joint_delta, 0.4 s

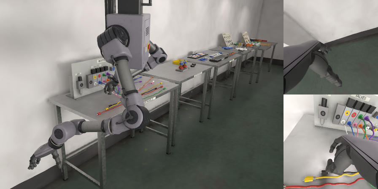R joints -48 44 113 -8 -40 104, 270 -458 96, 20 27 -94, 62 -78 -9, 11, tips 15 28 108, 22 64 110, 5 44 74, -11 40 66, -27 37 60. L joints -33 29 112 14 -41 16, 311 391 64, 0 0 -100, -100 0 0, 96, tips 15 12 123, 26 -105 124, 5 -106 125, -16 -106 122, -40 -102 103. Torso joints 643. Base. Camera -229 1215 764, 12 -93 -36, -99 -14 2

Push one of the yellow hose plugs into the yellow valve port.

R512364436470654294501t500499500i500500500m500499500r500500500l499500500 L500499500501500499500 B500500500
